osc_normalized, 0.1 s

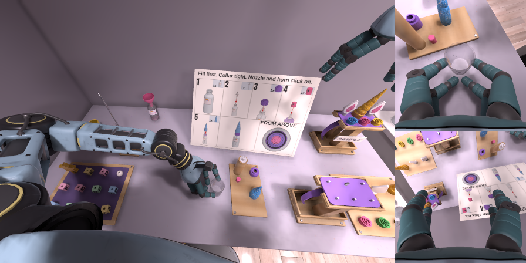R 527 -234 363, 0 0 -100, 0 100 0, 112, tips 19 -66 131, 19 66 131, -19 66 131, -19 -66 131. L 308 32 35, -8 -65 -75, -99 11 0, 40, tips 19 27 131, 19 -29 131, -19 -10 127, -19 10 127. Base. Head 17 52. Camera 125 22 559, 59 18 -79, 29 -96 0

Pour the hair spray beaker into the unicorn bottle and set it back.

[0.000, 0.000, 0.000, 0.000, 0.000, 0.000, -1.00, 0.000, 0.000, 0.000, 0.000, 0.000, 0.000, 0.000, 0.000, 0.000, 0.000, 0.000, 0.000, 0.000, 0.000, 0.000, 0.000, 0.000, 0.000, 0.19, 0.000, 0.016, 0.000, 0.000, -0.016, 0.000, 0.000, -0.016, 0.003, 0.000, 0.016, 0.003, 0.000, 0.000, 0.000, 0.000, 0.000]
